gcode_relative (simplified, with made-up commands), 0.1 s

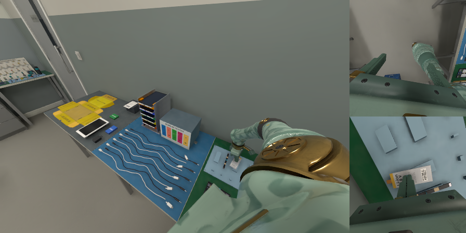R 166 -659 930, -25 -3 -97, -15 99 1, 0. L 299 398 1288, 0 0 -100, 0 -100 0, 110. Base. Camera 81 -53 1657, 62 -48 -62, -62 -79 0

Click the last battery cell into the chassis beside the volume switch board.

T1 G91 G1 X-3.7 Y3.5 Z7.5 A0.0 B0.0 C0.0 S0.0
